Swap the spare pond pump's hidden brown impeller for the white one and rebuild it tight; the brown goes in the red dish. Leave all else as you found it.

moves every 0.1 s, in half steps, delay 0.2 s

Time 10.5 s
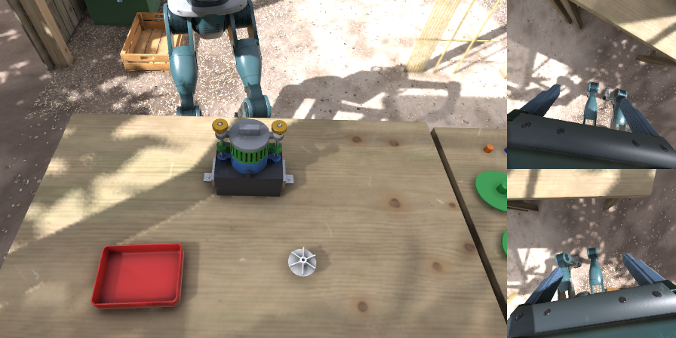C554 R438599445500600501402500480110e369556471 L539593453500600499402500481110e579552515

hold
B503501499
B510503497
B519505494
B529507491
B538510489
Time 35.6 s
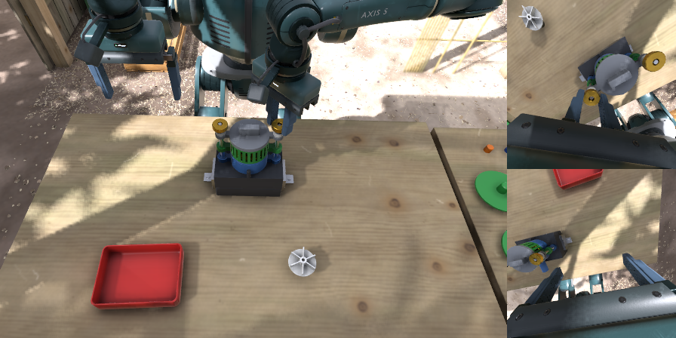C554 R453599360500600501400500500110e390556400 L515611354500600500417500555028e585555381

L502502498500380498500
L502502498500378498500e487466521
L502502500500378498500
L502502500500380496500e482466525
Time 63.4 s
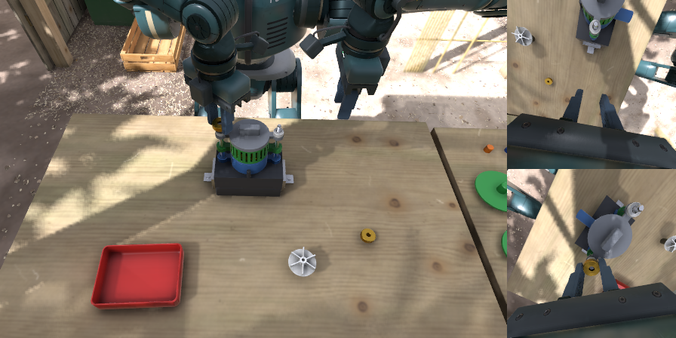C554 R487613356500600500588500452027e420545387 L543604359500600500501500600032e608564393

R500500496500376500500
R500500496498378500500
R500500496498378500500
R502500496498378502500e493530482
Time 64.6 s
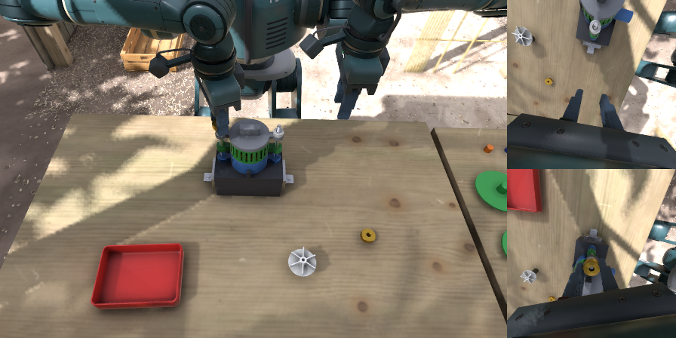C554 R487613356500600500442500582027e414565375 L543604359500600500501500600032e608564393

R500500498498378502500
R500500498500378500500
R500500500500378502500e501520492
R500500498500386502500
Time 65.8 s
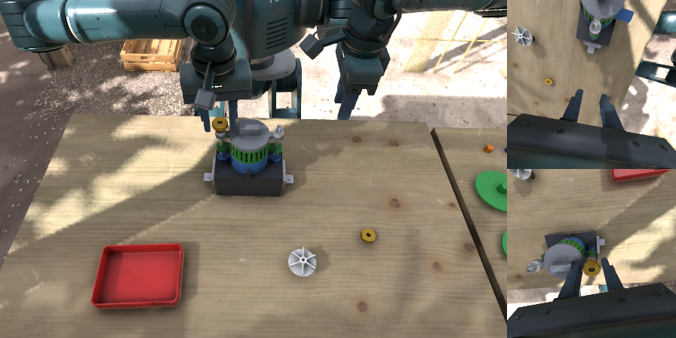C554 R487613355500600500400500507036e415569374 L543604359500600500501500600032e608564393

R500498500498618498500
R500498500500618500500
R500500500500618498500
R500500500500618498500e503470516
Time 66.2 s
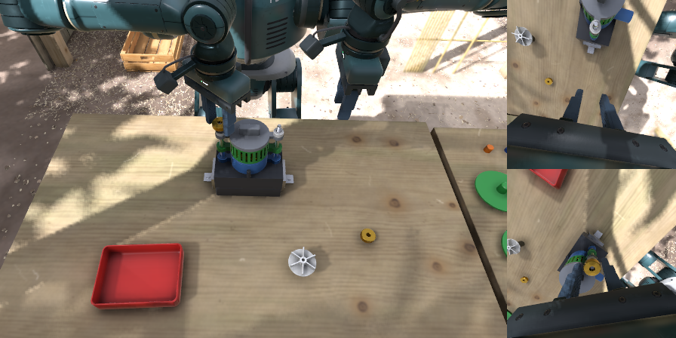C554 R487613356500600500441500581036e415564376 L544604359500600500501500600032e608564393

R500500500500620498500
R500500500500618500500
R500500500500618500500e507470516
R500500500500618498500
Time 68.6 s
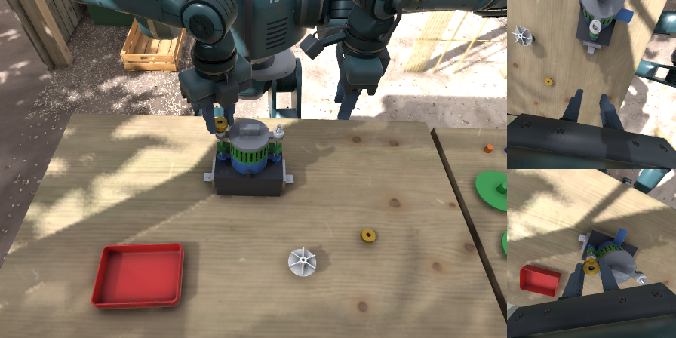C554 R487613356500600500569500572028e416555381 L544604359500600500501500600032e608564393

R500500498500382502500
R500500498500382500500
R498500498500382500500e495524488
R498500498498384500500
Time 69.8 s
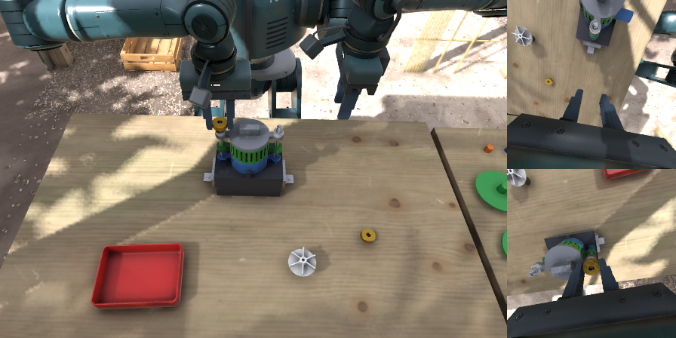C554 R487613356500600500404500471028e415572372 L543604359500600500501500600032e608564393

R500496498498474500500
hold
hold
R500472498e504480506
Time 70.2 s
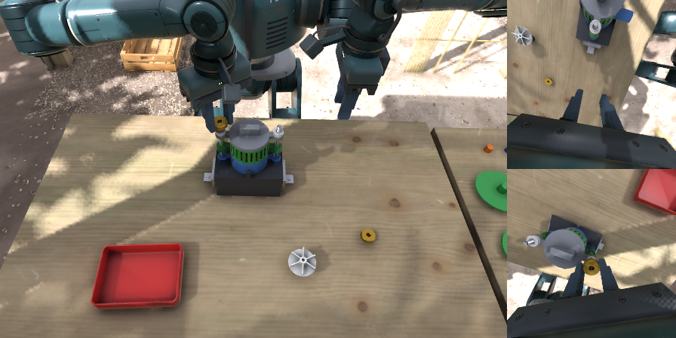C554 R487612356500600500417500444028e415573372 L544604359500600500501500600032e608564393

R494448496e503456516
R477452490498506500500e487460521
R457478483500510500500e471488518 L494500500
R434516473502516500500e451516518 L468502496
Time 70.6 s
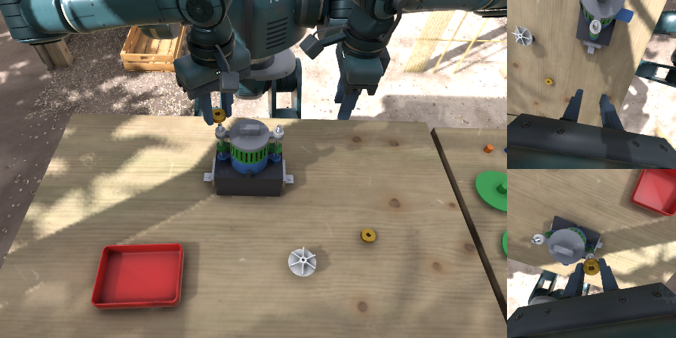C554 R485605355500600499417500445028e414567375 L544604359500600500501500600032e608564393

R415548466502524500500e435534521 L437502492
R407564464500526500500e432540525 L403504491
R407566464500524500500 L381504488
R407566464500522502500 L373504489
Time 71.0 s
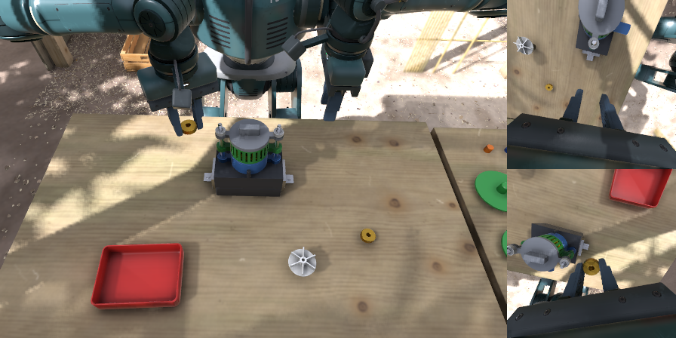C554 R468612348501600500409501458027e401573379 L531604357500600500501500600032e599561386

R407568462500524500500 L375504489e391482458
R407566462498524500500 L399504491e408486472
R407564462498524500500 L427502493e433492483
R409566462500524500500 L462500497
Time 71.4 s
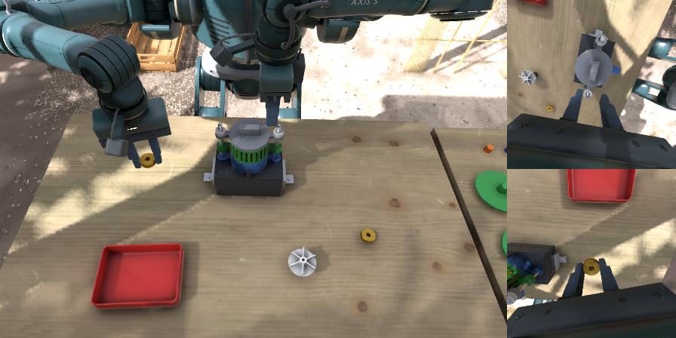C554 R448627340500600500403500475027e389582386 L506605355501600500501500600032e577557377

R409568462500524500500
R411570464500524502500
R418570468500522502500
R444570478500514500500
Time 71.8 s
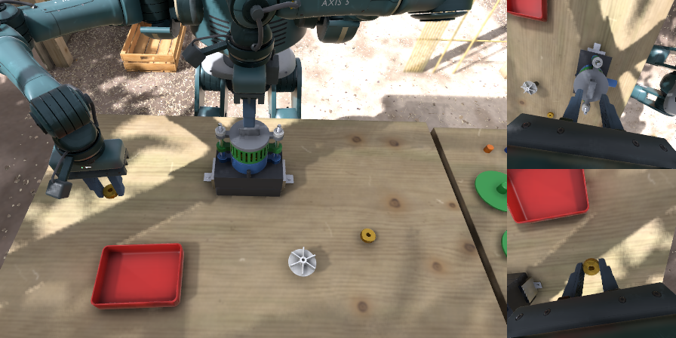C554 R429642331500600500400500493027e383589391 L501605354500600500501500600032e572557376

R471564488498506500500
R492546497
R498528500
R502512500 L500500500
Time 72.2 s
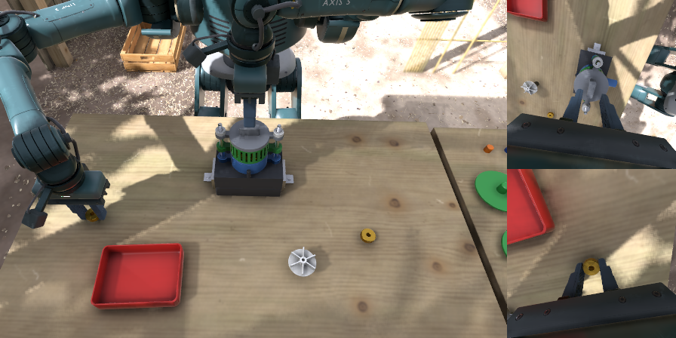C554 R420656328500600500400500499027e381594392 L501605354500600500501500600032e572557376

hold
hold
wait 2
R500502500500500500515 L498522498
L498544498
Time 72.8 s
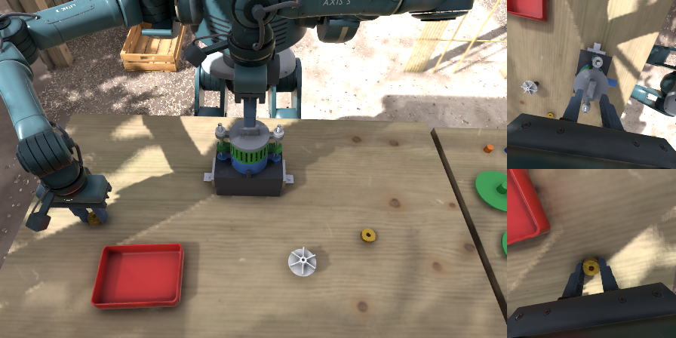C554 R420656328500600500400500499027e381595392 L501605354500600500501500600032e572557376

L500552498
R502498500 L500544500
L500526500
hold
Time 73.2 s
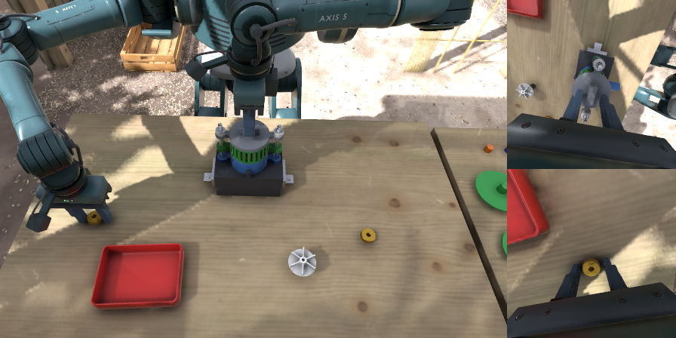C554 R420656328500600500400500499042e381595392 L501614354500600500501500600032e573561373

L500500500
L500500500502500500476
hold
hold
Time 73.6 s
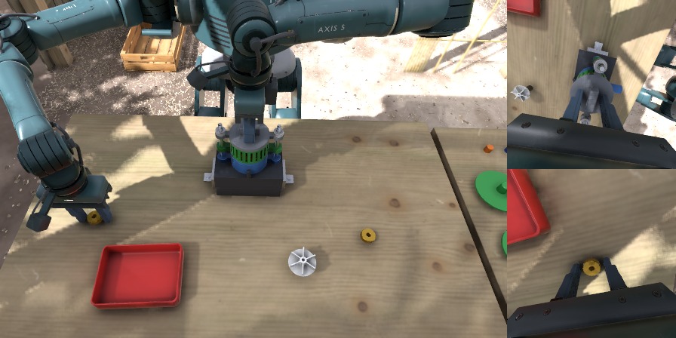C554 R421656328500600500400500499042e381595392 L501616354500600500501500600032e573562373

hold
hold
hold
hold
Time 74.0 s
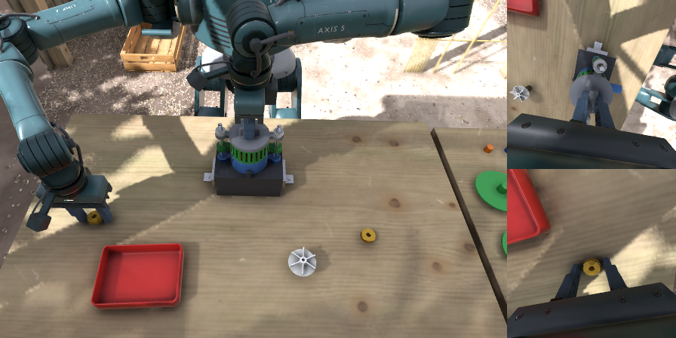C554 R421656328500600500400500499042e381595392 L501616354500600500501500600013e573562373

hold
L500484500
L500464500e499480510
L500448500498500500500e497472514
L500440500e497474514
L508440499e501478514
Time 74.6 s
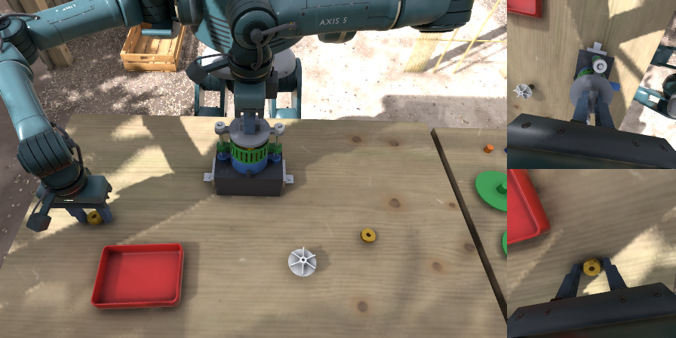C554 R421656328500600500400500499042e381595392 L501609354500600500501500600013e572558375

R500496500 L518446499e509482515
R502472500500504500500 L532460498e525488514
R506444502500510500500 L544476499e537496513
R521416509500516500500 L554492498e547504513
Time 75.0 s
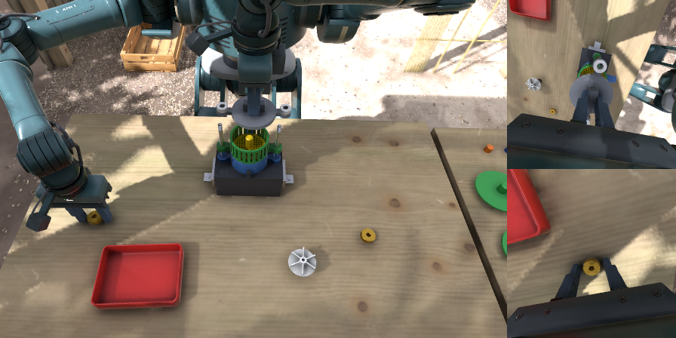C554 R421652328500600500400500502042e381594392 L506597354500600500501500600013e575555378

R539404515502518500540 L560506498e553512512
R564406520500524500540 L562514498e555516514
R582422526500530500540 L560518500e553516514
R594436531500528500539 L558518500e551518516
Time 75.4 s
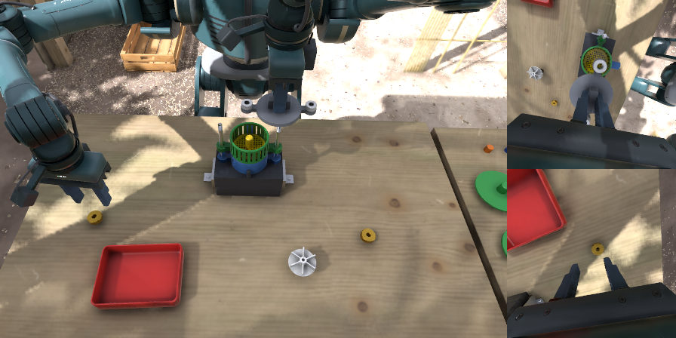C554 R429635331500600500401500515054e383587391 L517598354500600500501500600013e586556381

R603448533500526500500 L558518498e549518517
R605458535502524498500 L558518498e547520519
R607458535502524498500 L558518498e548520521
R607458535500524500500 L558520498e546522523
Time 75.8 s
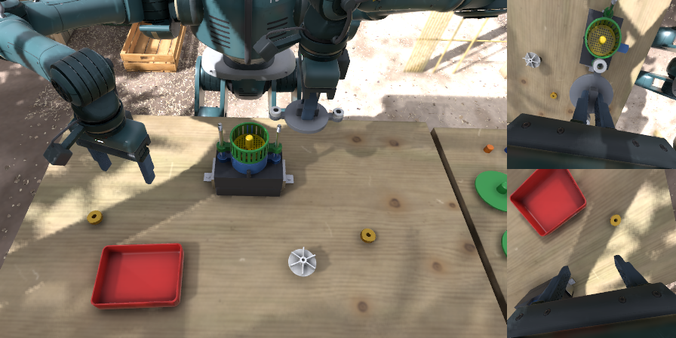C554 R450623338500600500406500534090e392580384 L530602353500600500501500600013e597560384

R607458535500522500500 L556522498e544522523
R607458535500522498500 L554528500e542524523
R607458535500522498500 L552532498
R607458535500522498500 L548536499
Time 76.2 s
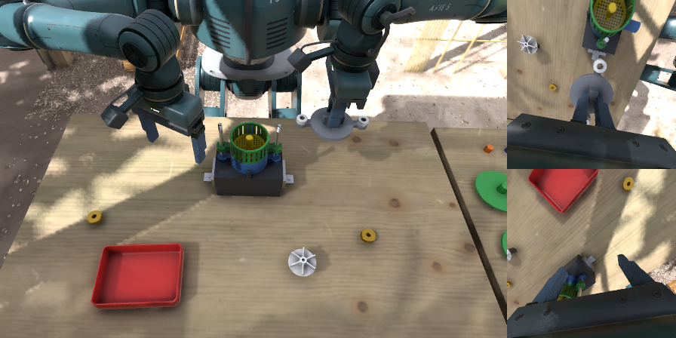C554 R473614346500600500413500549093e406572377 L542608353500600500501500600013e606566389

R605462535500524498500 L544542499
R590482530500524500500 L536548499
R572506523500522500500e558482492 L530552500
R543530513500518498500 L522556500
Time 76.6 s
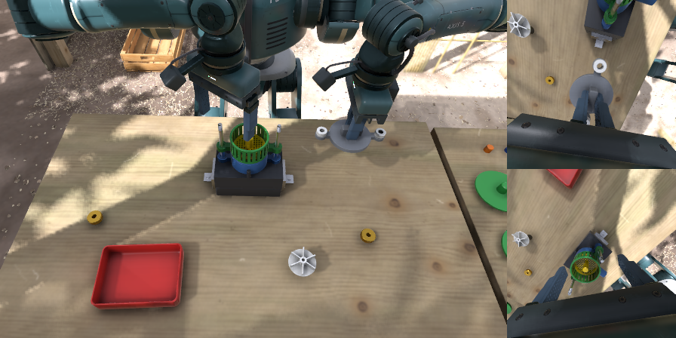C554 R497607354499600500424500565093e423565372 L552618353500600500501500600013e613572394

R518540505500512498500 L516558499
R504530502500506498500 L510558499e512522505
R500512502500502500500 L506560500e510520503
R500502500 L502560502e506518500
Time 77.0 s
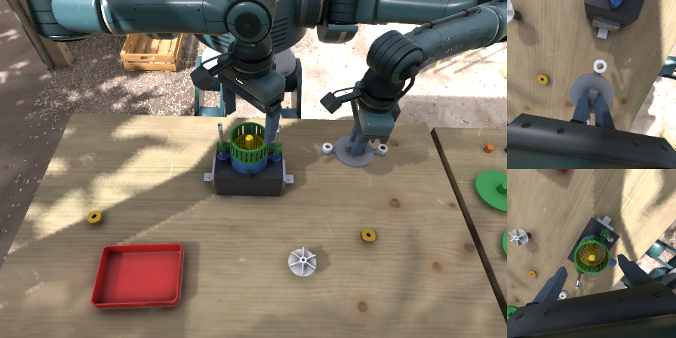C554 R501613355500600500429500571093e427566371 L555629353500600500501500600013e617578395

L500562500e504518498
L498560500500500502500
L498558500
L500552500
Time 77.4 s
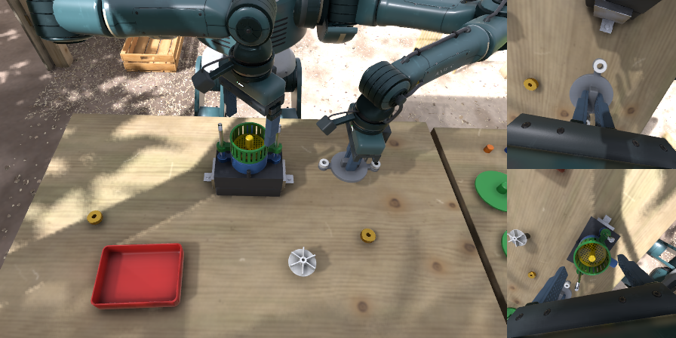C554 R501614355500600500430500571093e428566371 L555643353500600500501500600013e617582395

L500544500
L500532500
L500524500
hold
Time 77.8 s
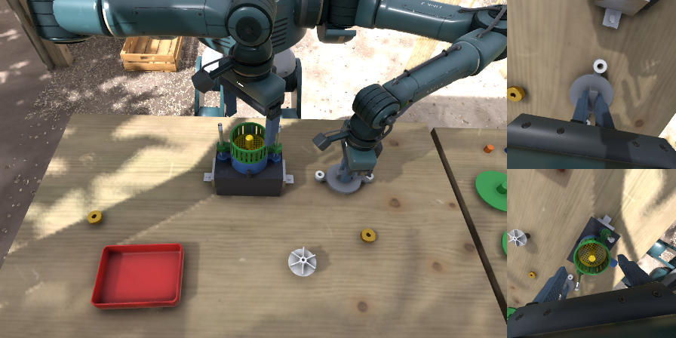C554 R501613355500600500430500571093e428566371 L556652353500600500501500600013e617586393

L500504500
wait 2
R500524500 L500502502500500500519
R498546502 L500500502
R498554502
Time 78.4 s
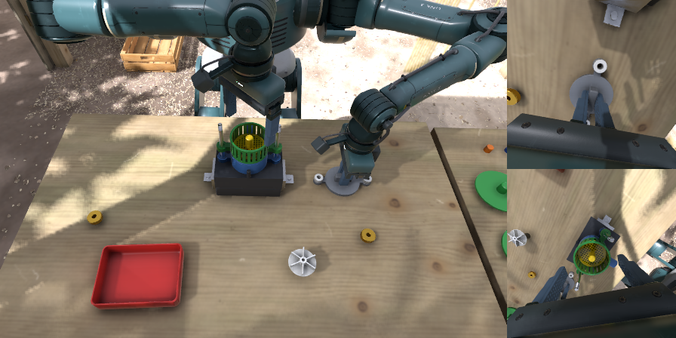C554 R501615355500600500430500571093e427567371 L556654353500600500501500600018e617587393

R500550500
R500550500
R500550500
R500546500
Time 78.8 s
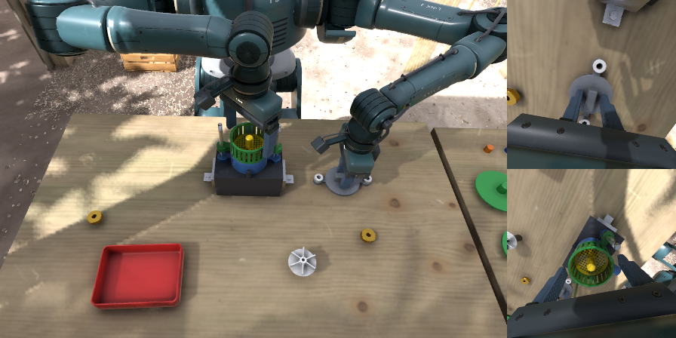C554 R501625356500600500430500571093e426572369 L555654353500600500501500600032e617587393

R500540500
R500526500
hold
hold
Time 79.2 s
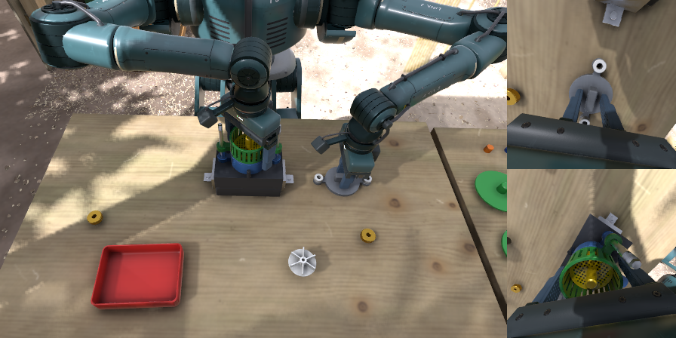C554 R500635356500600500430500571093e426576368 L556654353500600500501500600032e617587393

R500498500500500500477
hold
R500500500
hold
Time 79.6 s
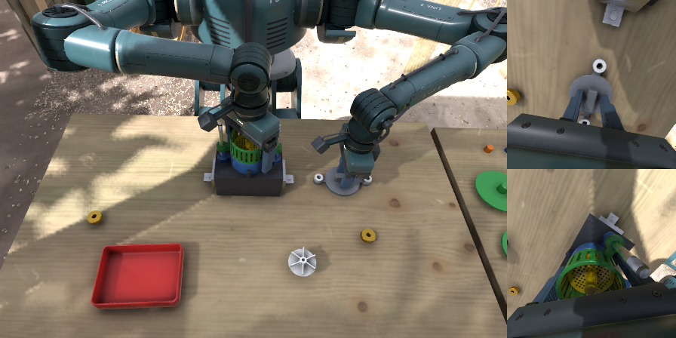C554 R500635356500600500430500571085e426576368 L556654353500600500501500600032e617587393

hold
hold
hold
R500502500500500500490
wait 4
R500478500
R500452500e501472508
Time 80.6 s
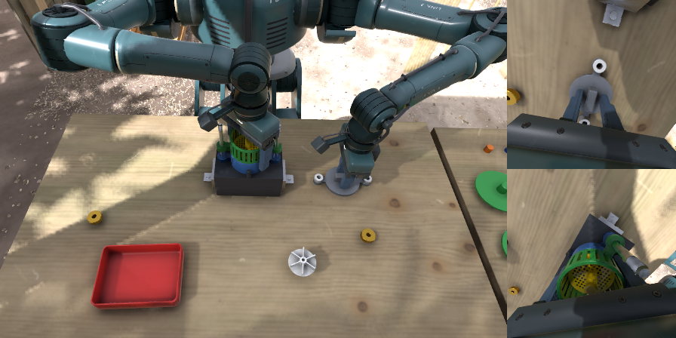C554 R500635356500600500430500571078e426576368 L555654353500600500501500600032e617587393

R500436500e501466510
R500432500e503468510
R500432500e505466512
R500432500 L500496500
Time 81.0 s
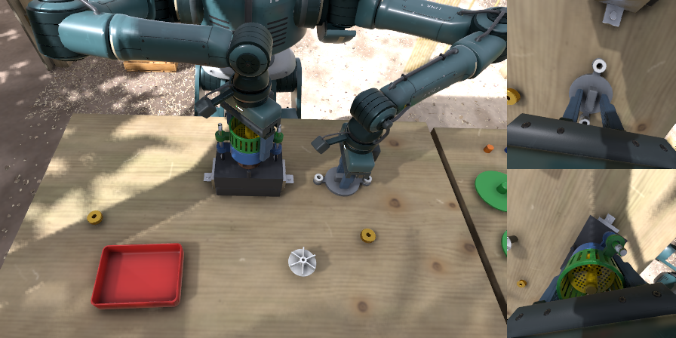C554 R500623356500600500430500571078e426571369 L556654353500600500501500600032e617587393

R500432502 L500474500500496500500
R500430502 L500448498500490500500
R494422500 L500418498500482500500e499464508
R484414501 L496396498500478500500
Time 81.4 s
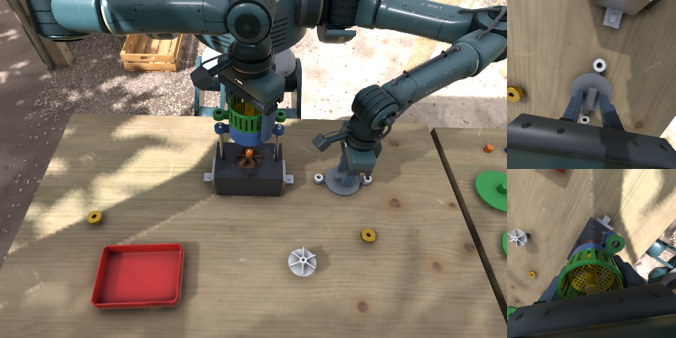C554 R500609356500600500430500571078e428564372 L555648353500600500498500600032e618585394

R460420501 L480388501500476498500
R434440501e448464536 L464396503502476498500
R410474500e422480538 L442406500502472500500
R398504503e410508532 L422420502500470500495
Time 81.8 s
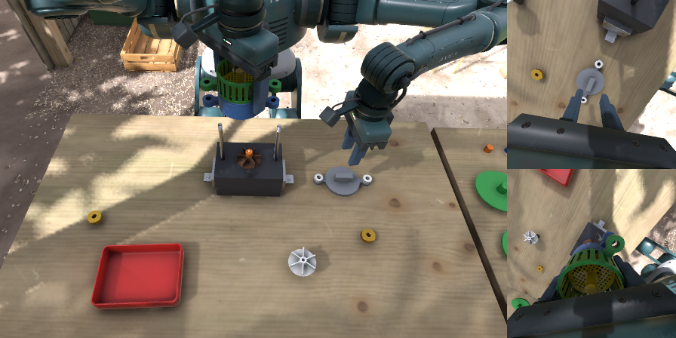C554 R492593356500600500430500571078e423557377 L552626353500600500480500598032e614575393

R394526502e408528529 L406438503500472500500
R396534501e410536532 L396450501500474500500
R400540501e416538534 L394458502500476500500e411452462
R404544501e422542538 L392464502500476500500e408456468
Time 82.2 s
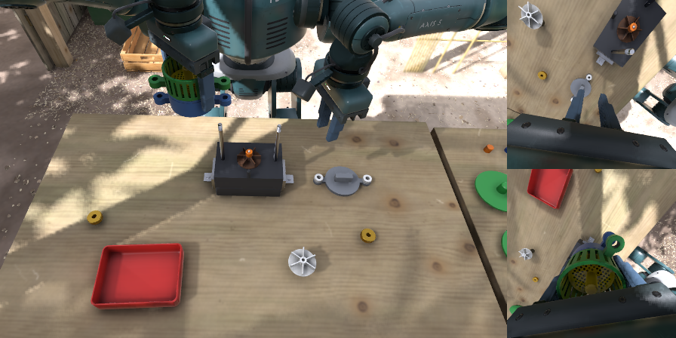C554 R467597356500600500430500571078e403561384 L529610353500600500458500591027e600564385

R414558502e430546537 L392476502500470500500e406462473
R424572501e438550536 L398492503500466500500e408474476
R442586500e450550530 L418522502500470500500e428490479
R460596501e464546523 L442550502500478502500
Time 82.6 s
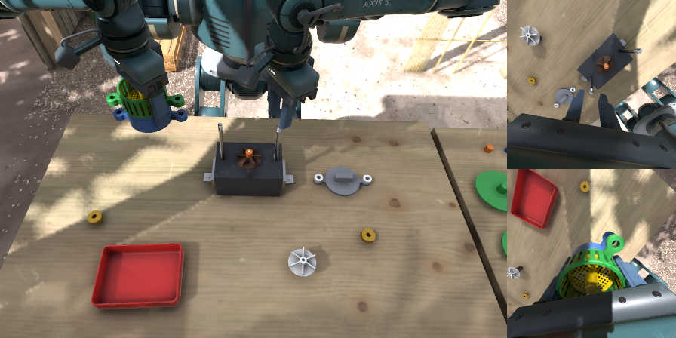C554 R451609356500600500430500571078e387571392 L509606354500600500441500581027e579556378

R480602499 L468560502500484502500
R492604499 L488552501500488500500
R498606500 L498530500
R500604500
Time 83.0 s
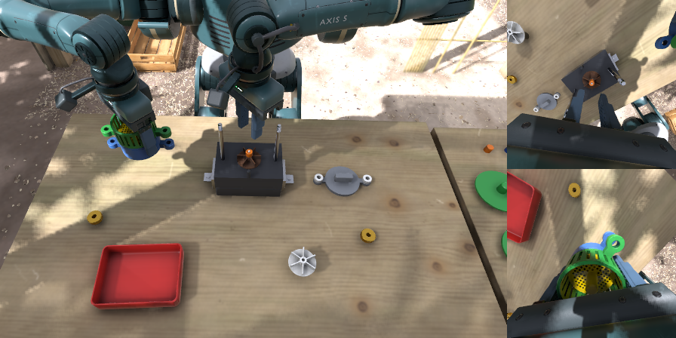C554 R446634356500600500430500571078e381581395 L501617354500600500431500572027e572558375

R502588500
R502572500e502522494 L500500500
R500548500
R500526500
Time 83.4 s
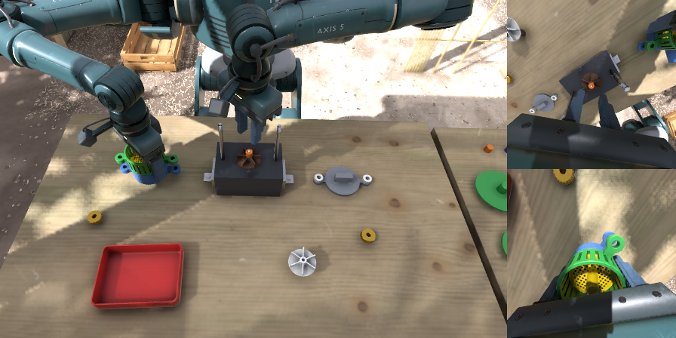C554 R446652356500600500430500571078e381589394 L501618354500600500431500572027e572559374

R500510500
hold
hold
R500504500500502500516 L500520500
L500542500500498500500
